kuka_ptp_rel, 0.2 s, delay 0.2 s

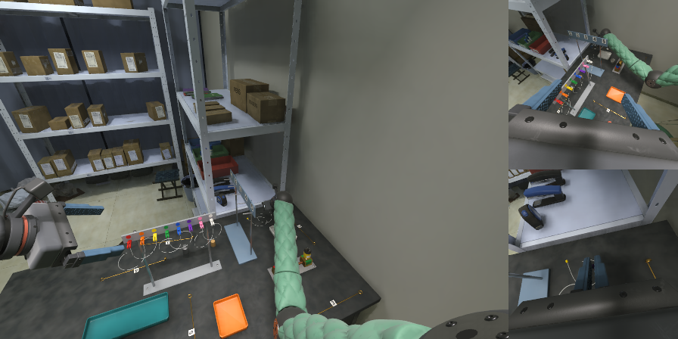R joints 29 4 30 78 11 -63 151, 938 -556 106, 72 -5 -69, -8 -100 -1, 7. L joints 47 48 -37 139 -109 68 -8, 595 73 522, 38 -72 -58, -92 -26 -29, 110. Torso joints 854. Camera 145 -42 859, 77 -42 -49, -48 -88 1

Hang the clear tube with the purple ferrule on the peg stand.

R: PTP_REL {A1 -5.43, A2 -0.60, A3 0.30, A4 8.93, A5 5.40, A6 -3.02, A7 -3.37}
R: GRIP(6.0)
L: PTP_REL {A1 -0.12, A2 0.00, A3 -0.06, A4 -0.11, A5 -0.06, A6 -0.10, A7 -0.13}
SET_torso({t1 1.0})
